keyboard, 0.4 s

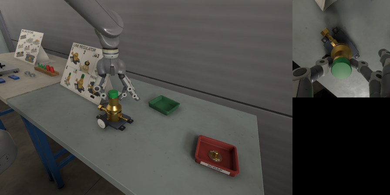R -129 312 559, 0 100 0, 96 0 27, 37, tips 0 -31 175, 30 98 175, 0 29 177, -30 103 173. Base. Camera 441, 3 49 87, 100 -5 0

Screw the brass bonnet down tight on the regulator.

> s1 e44 x15
